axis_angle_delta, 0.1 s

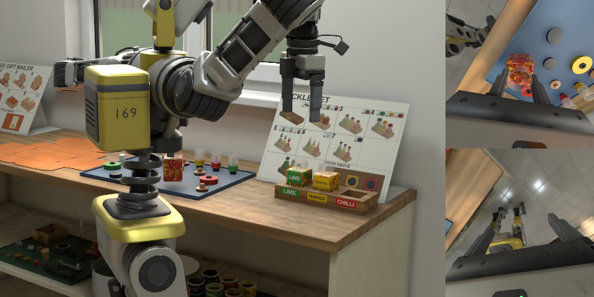R 279 -197 1180, 0 0 -100, 0 -100 0, 110. L 191 412 966, 0 0 -100, 50 87 0, 45. Base. Camera -405 -1454 1427, 37 90 -23, 93 -37 1

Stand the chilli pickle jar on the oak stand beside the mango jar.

right position: 0.0 0.0 0.0
left position: 2.4 -1.0 2.1; rotation: 0.00 0.00 -1.00 1.5; gripper: 3.9
base: 0.0 0.0 0.0
